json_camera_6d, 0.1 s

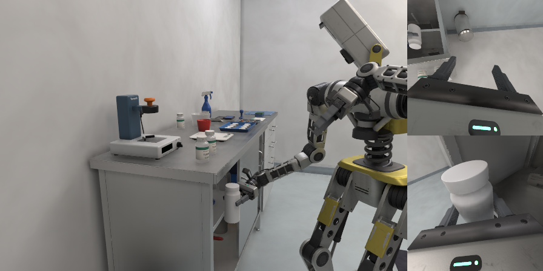R 127 295 1276, -76 37 -54, -62 -16 77, 70. L 335 -22 821, -69 72 8, -33 -22 -92, 83. Camera 1257, -2 -98 -21
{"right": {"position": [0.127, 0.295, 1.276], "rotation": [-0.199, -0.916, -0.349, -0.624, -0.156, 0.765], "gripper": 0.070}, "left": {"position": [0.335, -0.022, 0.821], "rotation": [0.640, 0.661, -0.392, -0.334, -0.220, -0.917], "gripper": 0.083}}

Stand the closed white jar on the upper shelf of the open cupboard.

{"right": {"position": [0.091, 0.298, 1.319], "rotation": [-0.226, -0.917, -0.328, -0.495, -0.182, 0.850], "gripper": 0.056}, "left": {"position": [0.335, -0.022, 0.820], "rotation": [0.642, 0.660, -0.391, -0.333, -0.219, -0.917], "gripper": 0.083}}
